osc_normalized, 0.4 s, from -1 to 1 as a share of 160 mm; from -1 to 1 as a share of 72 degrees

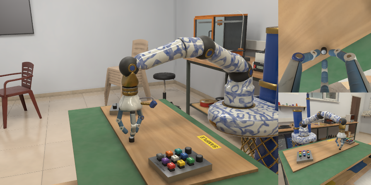R 663 163 58, 1 -1 -100, 90 43 0, 27, tips 0 -22 147, 18 11 146, -19 11 147. Base. Camera 892 1092 462, -27 -93 -25, -96 28 -4

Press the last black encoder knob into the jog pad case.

[0.000, -0.005, -0.016, 0.000, 0.000, 0.000, 0.61, 0.000, 0.000, 0.000, 0.000, 0.000, 0.000, 0.000, 0.000, 0.000, 0.000, 0.000, 0.000]
